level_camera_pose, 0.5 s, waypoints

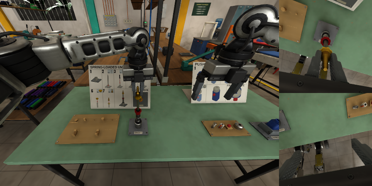R 254 213 271, 0 100 0, 100 0 2, 110. L -7 253 345, 0 100 0, 99 0 13, 20. Base. Camera 502, 0 59 80, 100 0 0
R564553318500600500600500502110 L498563336500600500599500513020 B500500500

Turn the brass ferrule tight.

L498563336500600500559500419000
